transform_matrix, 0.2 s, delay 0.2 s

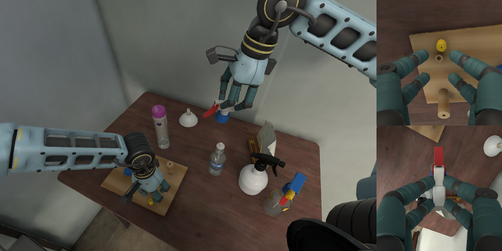R 405 -264 351, 12 14 -98, 94 -35 7, 6, tips 18 -11 130, 19 11 130, -19 13 130, -19 -13 130. L 387 -21 76, -2 -1 -100, 80 61 -3, 26, tips 18 21 131, 19 -21 132, -19 -21 131, -19 21 131. Base. Head -23 47. Camera 126 -34 639, 63 -26 -73, -39 -92 0
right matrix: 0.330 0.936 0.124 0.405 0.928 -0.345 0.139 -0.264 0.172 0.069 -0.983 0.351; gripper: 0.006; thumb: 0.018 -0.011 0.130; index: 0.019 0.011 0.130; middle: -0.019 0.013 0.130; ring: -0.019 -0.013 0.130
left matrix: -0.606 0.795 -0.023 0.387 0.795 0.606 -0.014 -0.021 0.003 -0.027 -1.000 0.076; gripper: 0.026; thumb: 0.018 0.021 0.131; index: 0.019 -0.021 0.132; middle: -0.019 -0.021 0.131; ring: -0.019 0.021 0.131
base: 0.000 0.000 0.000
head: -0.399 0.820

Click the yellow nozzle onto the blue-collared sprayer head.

right matrix: 0.335 0.932 0.136 0.404 0.930 -0.350 0.110 -0.270 0.150 0.089 -0.985 0.356; gripper: 0.000; thumb: 0.017 0.012 0.117; index: 0.022 -0.027 0.101; middle: -0.017 -0.031 0.089; ring: -0.017 0.031 0.089
left matrix: -0.609 0.793 -0.016 0.386 0.793 0.609 -0.009 -0.020 0.003 -0.018 -1.000 0.067; gripper: 0.025; middle: -0.019 -0.022 0.131
